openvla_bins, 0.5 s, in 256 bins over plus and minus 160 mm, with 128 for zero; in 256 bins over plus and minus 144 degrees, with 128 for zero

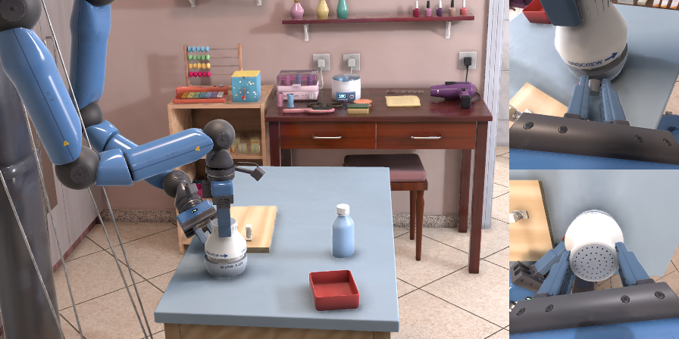R -72 134 1791, 4 94 33, 9 32 -94, 61. L -98 193 1878, 48 69 -53, -87 47 -18, 18. Base. Camera 830, -4 -94 -33

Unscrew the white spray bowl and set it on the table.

127 112 122 128 128 128 131 128 128 128 128 128 128 1 128 128 128
